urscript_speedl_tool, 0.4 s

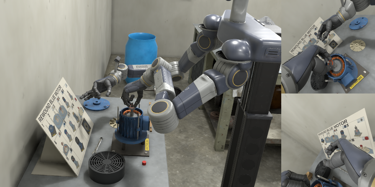R -140 659 1362, 19 21 -96, -98 0 -19, 22, tips 15 26 124, 21 63 125, 4 64 125, -18 145 98, -39 124 84. L -2 677 1314, -4 100 2, 96 4 -27, 13, tips 14 -32 124, 24 -60 125, 6 -60 125, -10 -40 66, -22 -39 59. Base. Camera 898, 2 43 90, 100 -5 0

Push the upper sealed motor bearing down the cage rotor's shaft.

speedl(in_tool([0.000, 0.000, 0.000, 0.00, 0.00, 0.00]), a=5) # right
rq_move(195) # right
set_thumb([0.000, 0.000, 0.000]) # right
set_index([0.000, 0.000, 0.000]) # right
set_middle([0.000, 0.000, 0.000]) # right
set_ring([0.000, 0.000, 0.000]) # right
set_little([0.000, 0.000, 0.000]) # right
speedl(in_tool([0.001, 0.001, 0.026, 0.00, 0.00, 0.00]), a=5) # left
rq_move(255) # left
set_thumb([0.004, -0.040, -0.014]) # left
set_index([-0.002, 0.020, -0.008]) # left
set_middle([0.000, 0.020, -0.010]) # left
set_ring([0.000, 0.000, -0.007]) # left
set_little([0.001, 0.000, -0.006]) # left
set_base([0.000, 0.000, 0.000])
